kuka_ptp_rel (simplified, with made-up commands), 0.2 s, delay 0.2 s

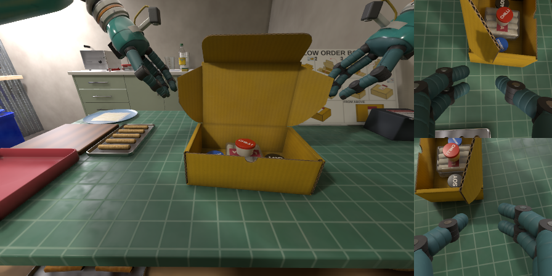R joints 73 78 -47 85 118 -76 27, 547 -286 167, 8 57 -82, 99 -13 1, 36, tips 0 -27 145, 12 26 147, -12 26 146. L joints 78 45 -32 79 93 -92 41, 563 95 165, -7 -56 -83, -100 7 4, 30, tips 0 24 145, 12 -24 146, -12 -24 146. Torso joints 433. Base. Head 0 26. Camera 195 0 220, 90 0 -43, 0 -100 0

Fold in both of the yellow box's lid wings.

R: PTP_REL {A1 1.06, A2 -1.54, A3 -0.31, A4 -1.58, A5 -0.76, A6 -0.45, A7 0.15}
R: GRIP(35.5)
L: PTP_REL {A1 2.36, A2 -2.12, A3 -0.79, A4 -5.28, A5 -0.77, A6 -0.06, A7 -2.33}
L: GRIP(35.8)
